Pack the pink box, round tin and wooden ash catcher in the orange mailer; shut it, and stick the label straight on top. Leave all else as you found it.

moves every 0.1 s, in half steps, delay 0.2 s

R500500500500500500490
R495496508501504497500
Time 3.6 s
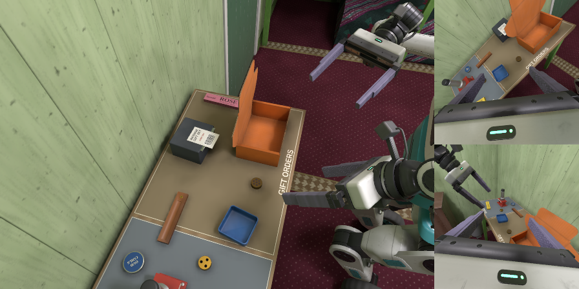C554 R566631384427533441438504579128e639659476 L542646327447576538578525558128e595630237

R488490519501508495460
R478480534503514489460
R468472549504520484460
R467472547504520486460
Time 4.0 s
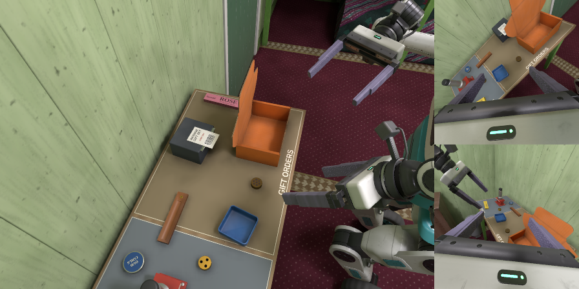C554 R563628389424538447445506583101e637654476 L542646327447576538578525558128e595630237

R476480535503516489468
R486488520
R495494508502504499500
hold
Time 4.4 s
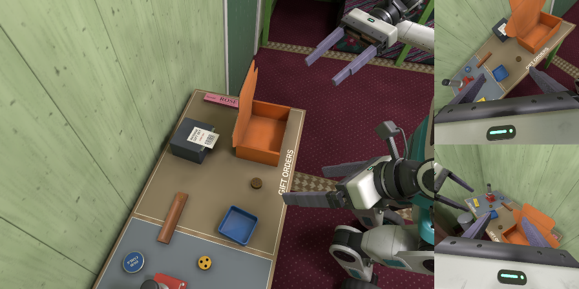C554 R558625396422544455453508588076e634646476 L542646327447576538578525558128e595630237

hold
hold
hold
B502500502
B511500513
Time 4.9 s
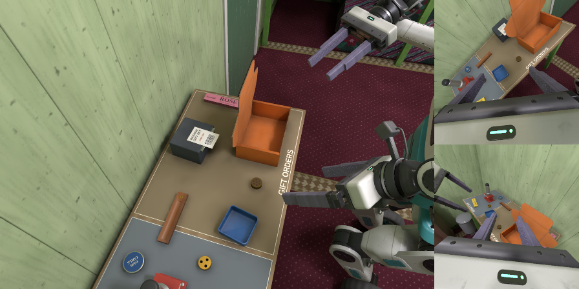C554 R558624396422544456454508588059e634645476 L542646327447576538578525558128e595630237

B525501530
L497502499 B538502545
R495504499 B544502550
B539501545
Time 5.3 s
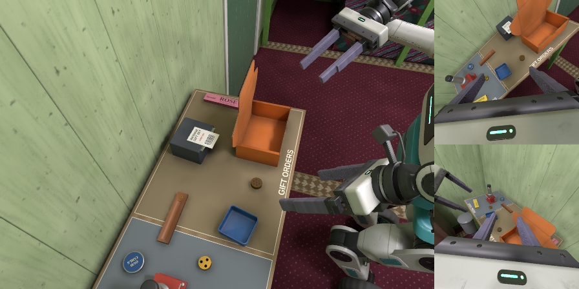C554 R547624391426544450447508585059e616646477 L536646321444576534573525564128e596630236

L500500500 B526500531
B512500510
R505496501 L503498501 B511500487
B522500466
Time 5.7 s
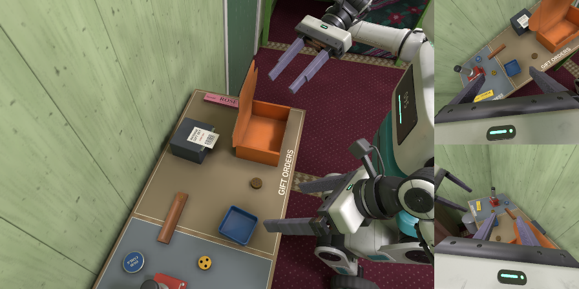C554 R532625385431544443439508579059e594646477 L528646315442576528567525570128e597630236

L496502505 B536499452
R494504506 B542498448
B538498453
B527499466
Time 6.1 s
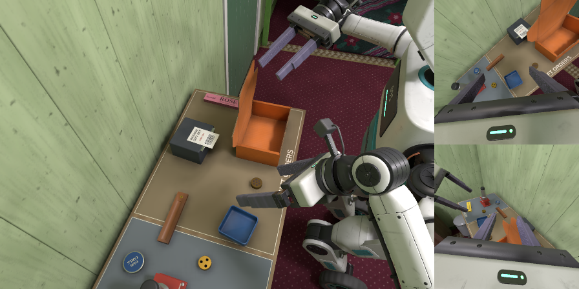C554 R524625404424544452450508586059e596646488 L511646335446576535575525561128e568630248

R502498496 B512500485
R501498495
R503498494500500500500
hold
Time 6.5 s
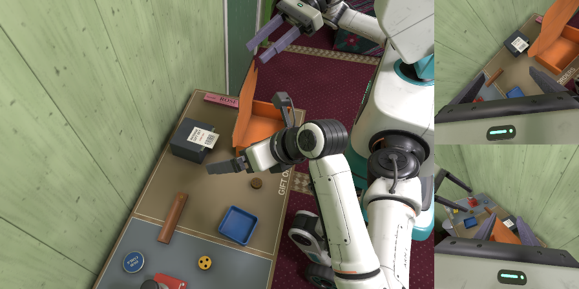C554 R520625414422544457455508589059e597646493 L502646346448576538579525557128e554630255

hold
hold
hold
Re510486508
Re528462523
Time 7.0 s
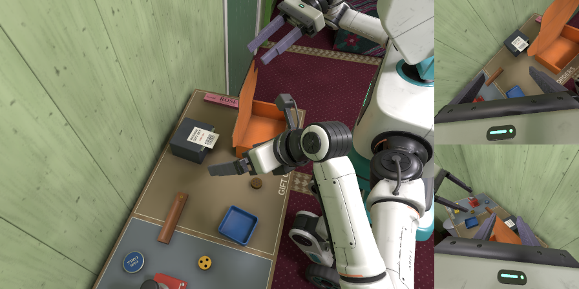C554 R520625414422544456455508589059e597646493 L503646345448576539578525557128e555630255

Re538446529 Le498502501
Re538444524
Re541440522
Re541438518
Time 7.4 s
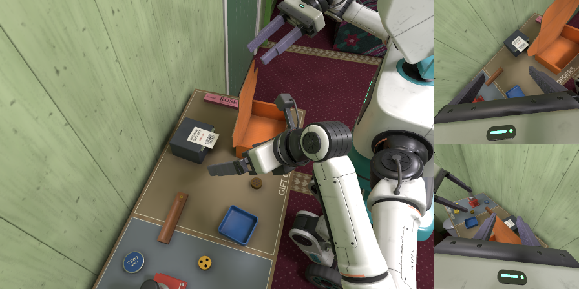C554 R520625414422544457455508589059e604636498 L503646345448576539578525557128e555630255

Re539438512
Re535446507
hold
Re507488500
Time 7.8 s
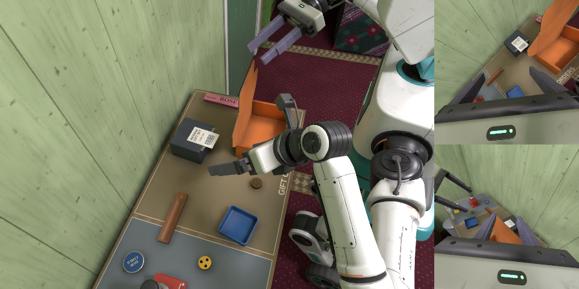C554 R520625414422544457455508589059e612623501 L503646345448576539578525557128e554630255

hold
hold
R497502502
R487506510500500496500
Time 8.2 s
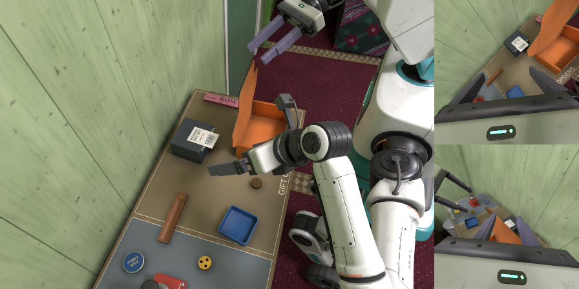C554 R520624414422544456455508589059e613621501 L503646345448576539578525557128e554630255

R473512518499502487500
R452524533498504478500
R435534548499506470500
R429544556499508466500
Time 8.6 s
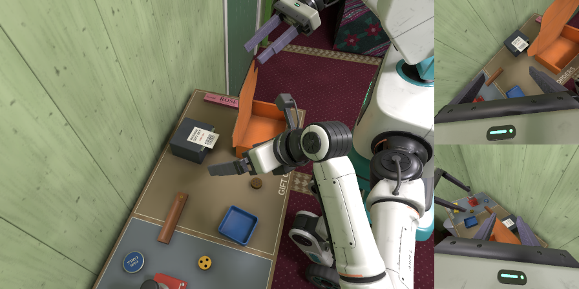C554 R516626417424549457456511589059e610621499 L503646345448576539578525557128e554630255

R429550556499512466500
R432560554502516468500
R438568553503518470500
R447578552505522474500
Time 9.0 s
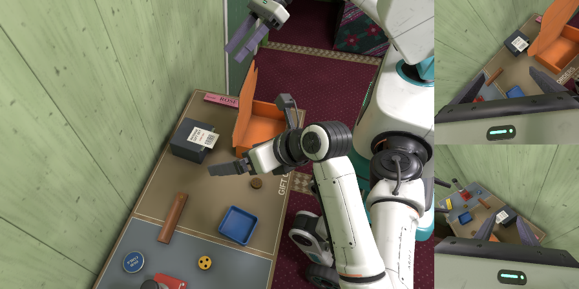C554 R501637428436566461467522592059e599621493 L503646345448576538578525557128e554630255

R455586550508526474500
R465592546512528477500
R474598543514528480500
R486600543516528484500
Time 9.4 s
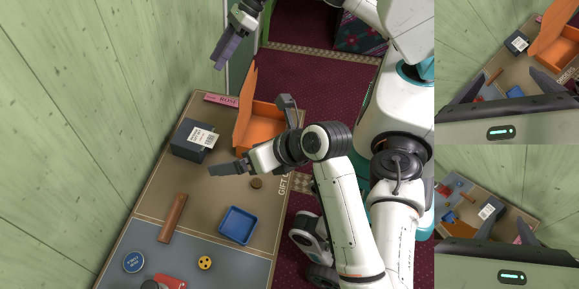C554 R490654439446580474487523597059e590623485 L503646345448576538578525557128e554630255

R497600541519528484500
R508596537520526486500
R514588531520522491500e490510492
R514566524515516494500e494502494
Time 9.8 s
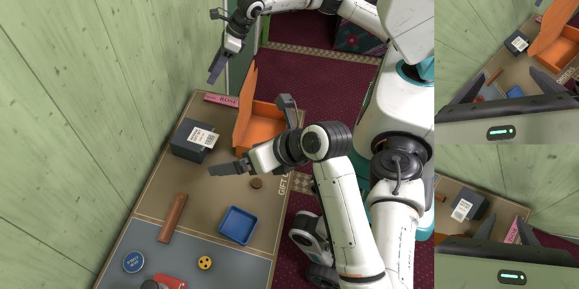C554 R487676448454589495510511599059e586626482 L503646345448576539578525557128e554630255

R511540514511510496500e494504494
R506518506506506499500
hold
hold
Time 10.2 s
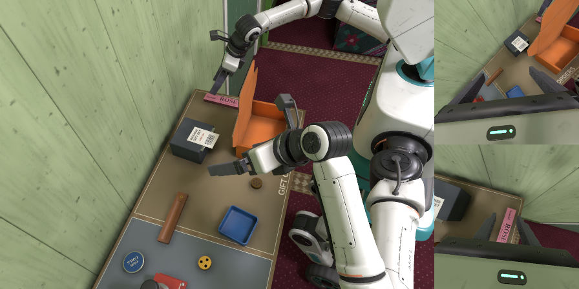C554 R490689452459591509521500598059e585627481 L503646345448576539578525557128e554630255

hold
R500512500
R499528503
R498552504
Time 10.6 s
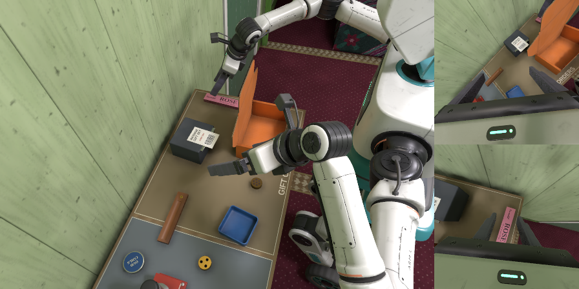C554 R490691453459591509521500598059e585628481 L503646345448576539578525557128e554630255

R496564505500498500500
R495560503
R494544501
R494530501
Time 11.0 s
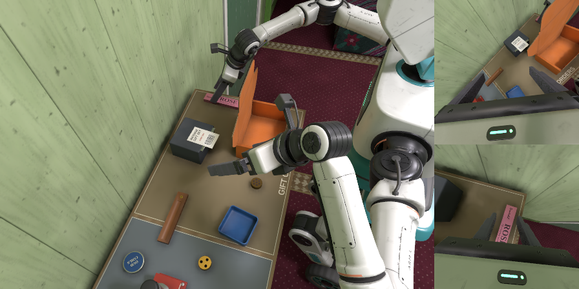C554 R489702453459591509521500598059e584634481 L503646345448576539578525557128e554630255

R497522502
R498512501
hold
R500500500
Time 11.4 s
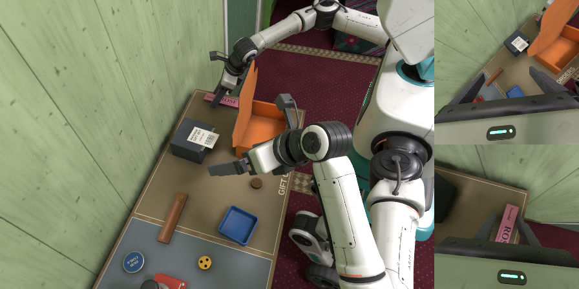C554 R489707454459591509520500598059e583637480 L503646345448576539578525557128e554630255

R500500500500500500472
hold
hold
hold
hold
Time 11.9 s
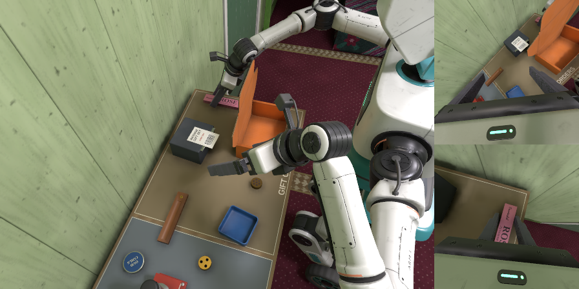C554 R489707454459591509520500598035e583637480 L503646345448576539578525557128e554630255

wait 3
R500482500 L486508492503496501500
R503462501 L468516484508490502500
R503434501500498500500 L444528473514482504500
R503418501500494500500 L427536462517476506500
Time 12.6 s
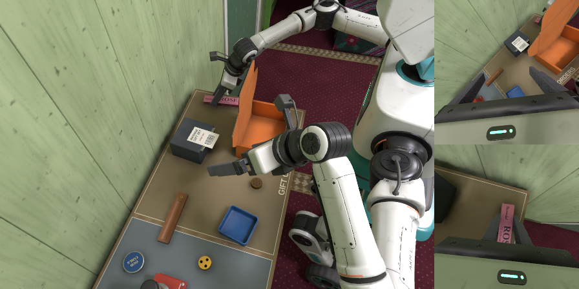C554 R488704454458591509520500598035e584635480 L501647344447575538577524559128e559628253

R497402502504484502500 L416542457520472507500
R496394505506476503500 L413544454521470508496
R499390505508472505500 L411546455521470508500
R504390502507470508500 L414544456520470507491
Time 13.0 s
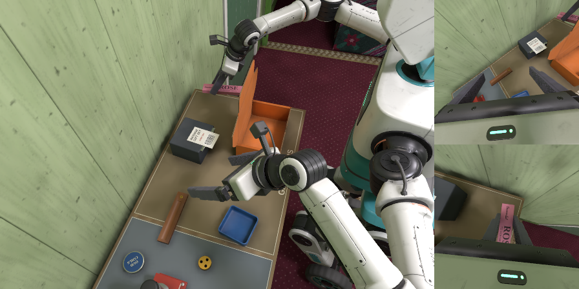C554 R489686454457590507512498599035e586626482 L485655336437568538564518575128e570624251

R512392497506468510500 L415544455517468506500
R523394496507470512500 L416544457517466506484
R535400489507472512500e542460524 L418546460517466506500
R547406481505474513500 L419544462515466505493
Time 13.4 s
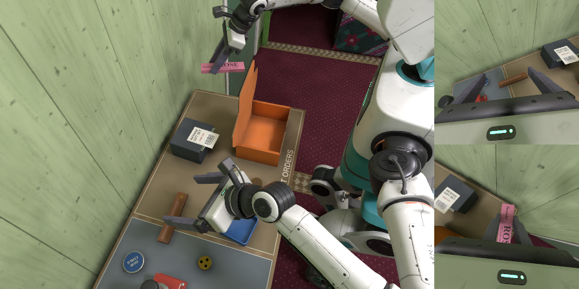C554 R490662454450587501490493599035e592617485 L466665326426560531545509589112e567625251

R558412477504476514500 L423544464514464504500
R567422472502478515500 L430542467510464501492
R575432465502480515500 L440538473507462500500
R579440460502480515500 L447536478506462499492
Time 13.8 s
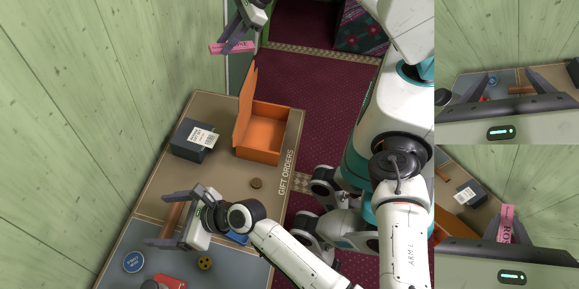C554 R501641450441580494472486595035e603611492 L449675318419555517521499598097e556631254

R584452453500478512500 L457532482504462495500
R585466443499476510500 L468526484503462494494
R583490432500472504500e541500518 L476520486502464492500
R577514426500468500500 L481516488502464492497
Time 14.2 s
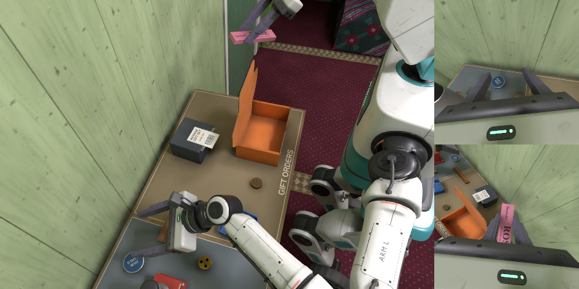C554 R519629441434573485459481589035e615610498 L439683313418557497493495600083e543638261

R559542423501466495500 L487514489502464492500
R541564424505464488500 L489512490504464491500
R526582429504464484500 L492512491504464491500
R515588435505466481500 L495510491504464491500e459512545
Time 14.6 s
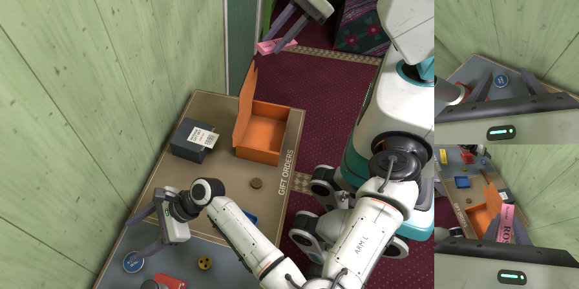C554 R534634426439574472440480577035e616612500 L435686310426563477466495594080e532644270

R507594440505468481500 L498508492503466489500
R500596442506468483500 L499506491503466489500
R498598445508470482500 L500506493504464491500
R496598449508472482500e437532465 L501504495504464491500
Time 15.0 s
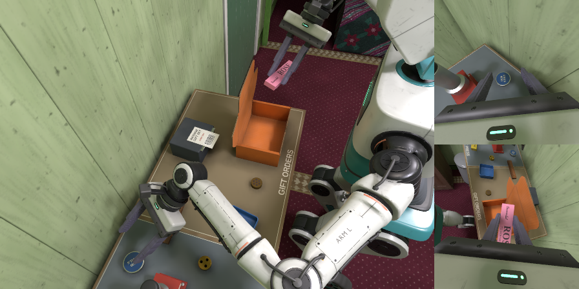C554 R537656410461583461418487555035e604619496 L434688308441570459440496580080e524647280

R493596453506472483500e440534461 L504504495502466492500
R492586458504474484500 L505504497502470492500
R493564469505482488500 L505502497503478494500
R498542480503490494500 L503500498502486496500
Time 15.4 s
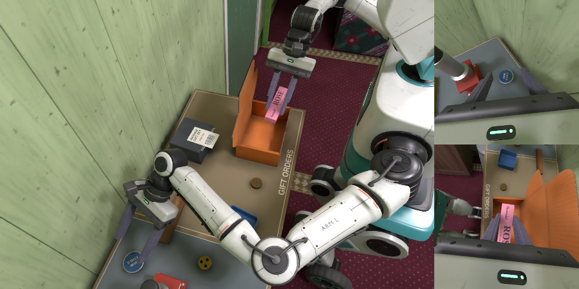C554 R536677400482589459407498536035e591627487 L435689307458574448421499561080e517648291

R499520491
R499506498500498500500 L501500502500498500500
hold
L500500500
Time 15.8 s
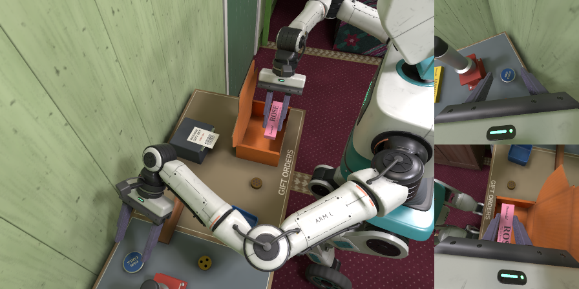C554 R535683397486591460405500532035e588630485 L435689307463576446417500556080e516648294

hold
hold
R496516500
R494538501
R491564501
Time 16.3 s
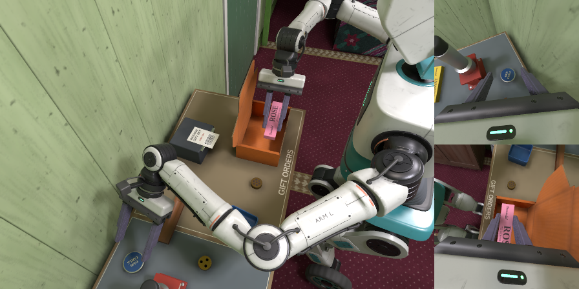C554 R535684397487591460405500531035e588630484 L436689307463576446417500556080e516648294

R489580502500502500500
R494576501
R498562501
R500544500
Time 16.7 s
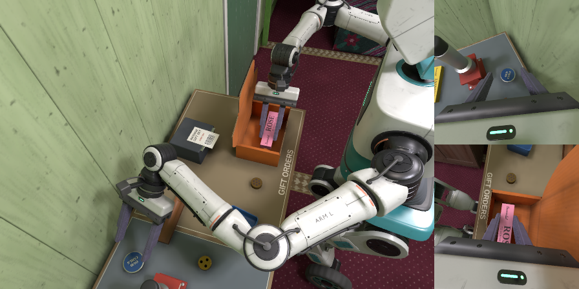C554 R533699397487591460405500532035e587639484 L435689307463576446417500556080e516648294

R500528500
R500514500
hold
hold
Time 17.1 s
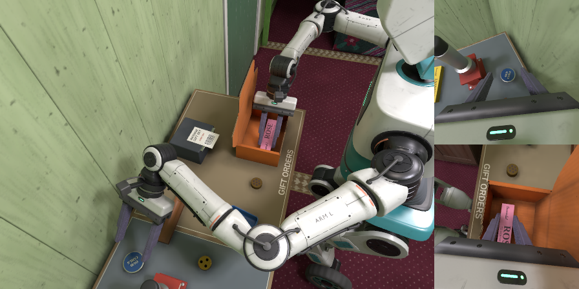C554 R533706397486591460405500532035e587642484 L435689307463576446417500556080e516648294

hold
R500498500500500500512
hold
hold
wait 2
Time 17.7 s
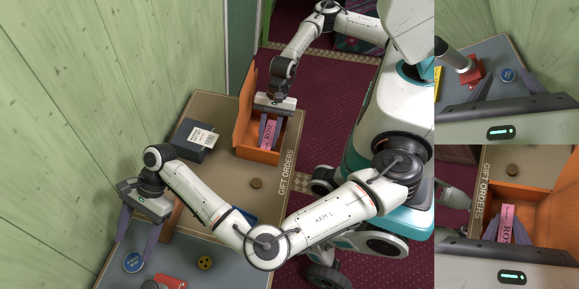C554 R533706397486591460405500532047e587642484 L436689307463576446417500556080e516648294

hold
R500482504 L498512497
R502458508 L495526491
R503428510 L492546486
R505406513e510446508 L488558484
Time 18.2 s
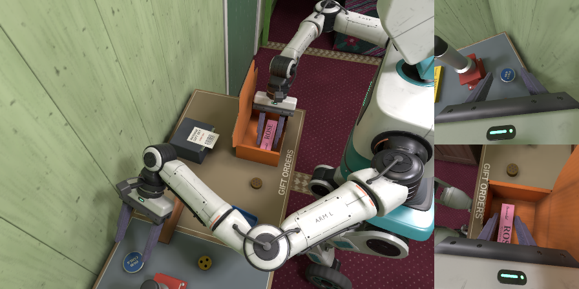C554 R533703398486591460405500532047e588640485 L435691307463576446417500556080e516649293

R507394517 L489556486e501516502
R511394519500500500497 L492544491
R526406531501502502500 L496530493
R542424547501502502500 L497524495500500500471
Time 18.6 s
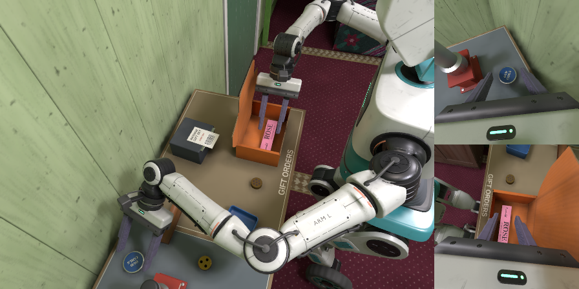C554 R534682401486591460405500532047e591628487 L433702303464576446417500556080e517652294

R542436568500502504491
R533448587498502504488
R517454599498502501500
R502458601501500497496 L500500500
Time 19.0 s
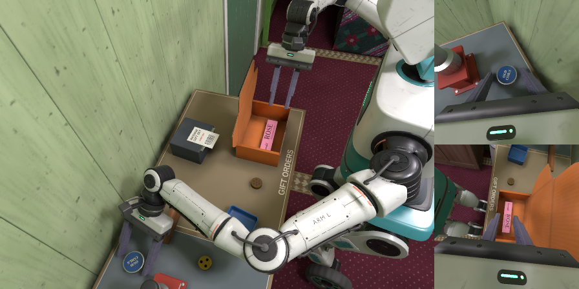C554 R542666413482590460406496534032e604623496 L432706303464576446417500556064e517653294

R492458605504502495500
R491460607506504494500
R492464605509504492500
R492468597510506489500
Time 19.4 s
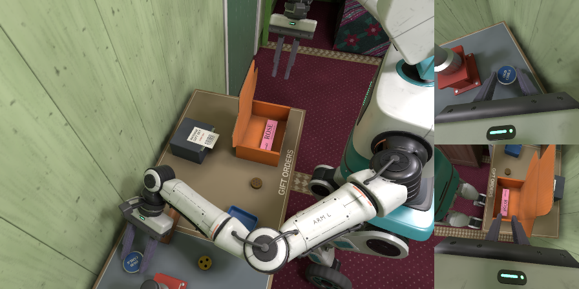C554 R543657435483591461407498536028e613622501 L432706303463576446417500556056e517653294

R494478576508506490500
R496486549508504493500
R498496524
hold
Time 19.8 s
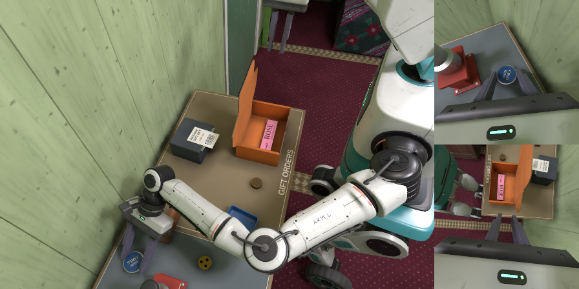C554 R541650454487593467408501539028e613619500 L432706303463576446417500556056e517653294

hold
hold
L501482502
L503460505
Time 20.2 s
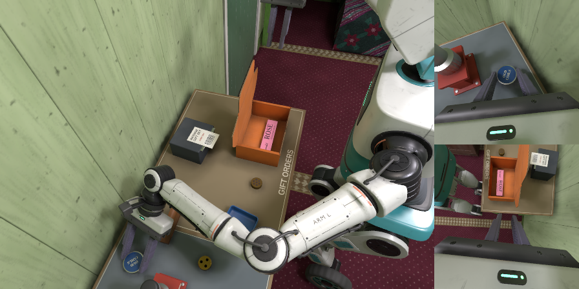C554 R541650456488594468408502539028e613619500 L433706303464576446417500556056e517653294

L508440509501504502500
L514432520501508502500
L529426537502516503500
L542426556506526506500
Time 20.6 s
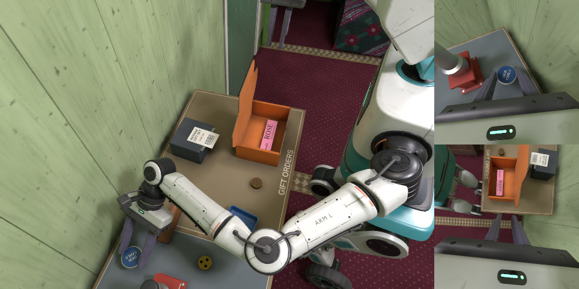C554 R541650456488594468408502539028e613619500 L434695305461576447419499559056e517649291

L552428565509534507500
L557434569509536507500
L562438573510536506500
L565442575509538504500
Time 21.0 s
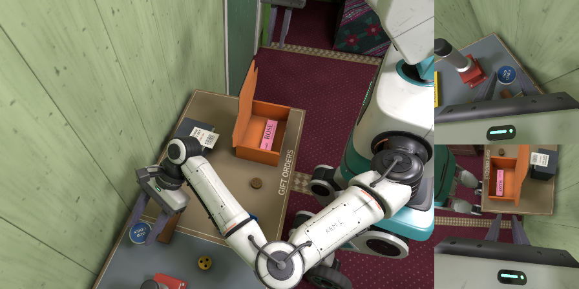C554 R541650456488594468408502539028e613619500 L446678320444575465438490578056e522645283

L569444573511538503500
L572448571512536500500
L578450573511536498500
L582452572511536498500
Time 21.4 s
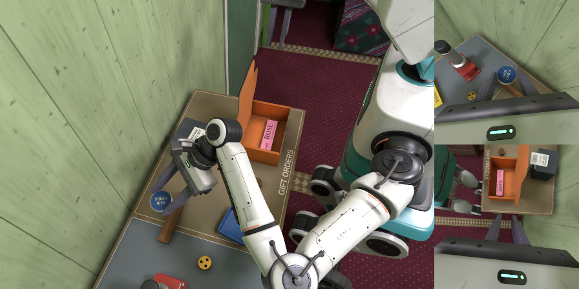C554 R541650456488594468408502539028e613619500 L459667334436575485459483589056e525642278

L586456570511536496500e503480494
L589458568512534493500
L591462567511534491500
L595468567510534489500
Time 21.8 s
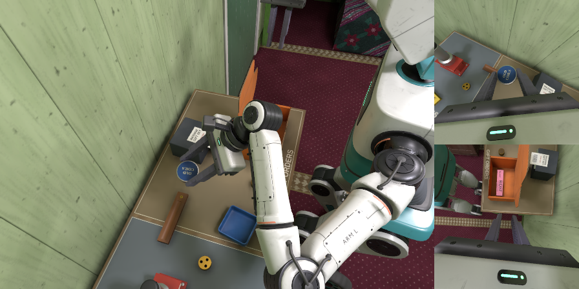C554 R541650456488594468408502539028e613619500 L478657349437577507483477596056e525638277

L597472566509532488500
L599476565508530486500e483472526
L600482567508530486500e482468529
L602488570506528487500e479460540
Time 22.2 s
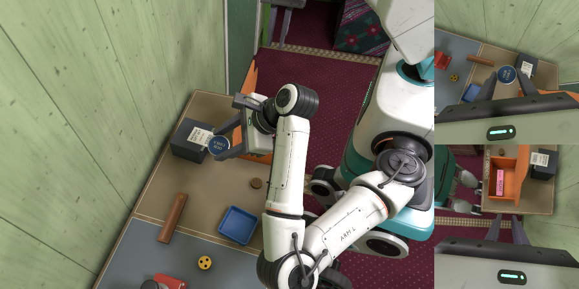C554 R541650456488594468408502539028e613619500 L498651363446580526503471596056e522634282

L597498573503526489500e473462553
L592508578500524493500e471458566
L580524580496522498500e469462586
L566536584493518504500e470460599
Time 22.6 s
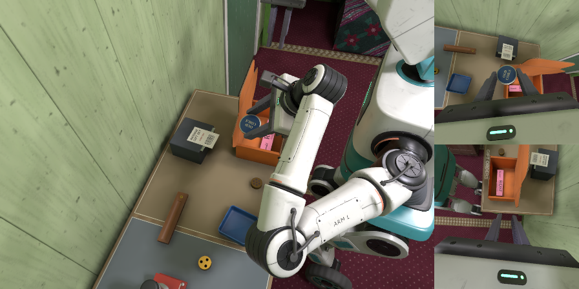C554 R541650456488594468408502539028e613619500 L519650378458583537519469593056e516626293

L546550586490512511500e475462615
R500500500 L532562586488508514500e485462620
L517572580485504518500e494470624
L505574576484502521500e509470625
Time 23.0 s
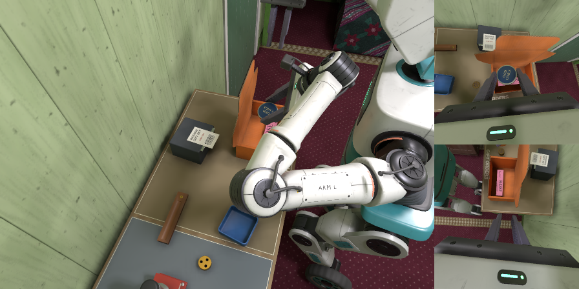C554 R541650456488594468408502539028e613619500 L530661396455583534530478593056e511617317

L496576572485500523500e518476622
L489572564485498523500e524492616
L491556547490498518500e519510587
L492536530493500511500
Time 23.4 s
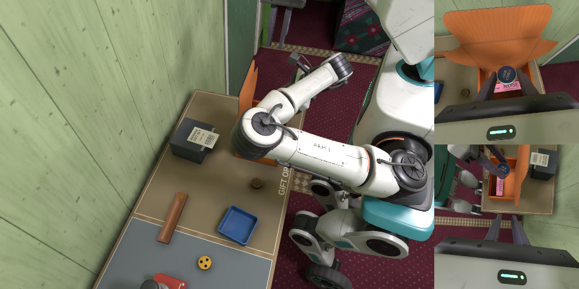C554 R541650456488594468408502539028e613619500 L529678413441577522532497595056e514613344

L495518515
L499506505501500502500
L500500500
hold
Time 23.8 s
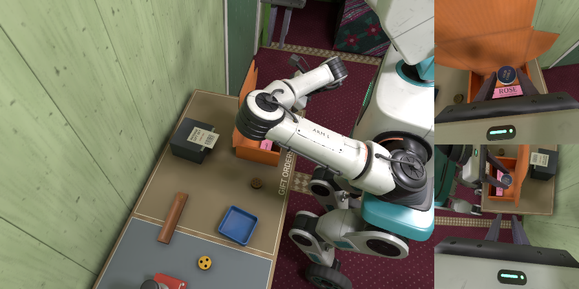C554 R541650456488594468408502539028e613619500 L528682416438576521532500595056e516615352

hold
hold
L492516502
L487536505
L483562507
